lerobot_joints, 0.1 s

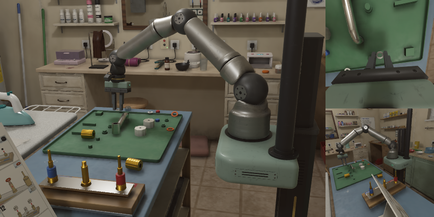R joints 37 50 25 76 -13 59 -101, 620 -212 50, 1 14 -99, 100 -6 0, 22. Torso joints 526. Base. Camera 48 1176 538, 24 -92 -32, -97 -24 -3
{"j1.pos": 37.4, "j2.pos": 50.4, "j3.pos": 24.6, "j4.pos": 76.2, "j5.pos": -12.9, "j6.pos": 58.9, "j7.pos": -100.5, "grip.pos": 20, "t1.pos": 525.9, "forward.pos": 0.0, "left.pos": 0.0, "turn_left.pos": 0.0}

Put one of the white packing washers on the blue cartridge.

{"j1.pos": 34.3, "j2.pos": 46.7, "j3.pos": 25.2, "j4.pos": 81.6, "j5.pos": -12.2, "j6.pos": 56.9, "j7.pos": -96.1, "grip.pos": 17, "t1.pos": 526.0, "forward.pos": 0.0, "left.pos": 0.1, "turn_left.pos": 0.0}
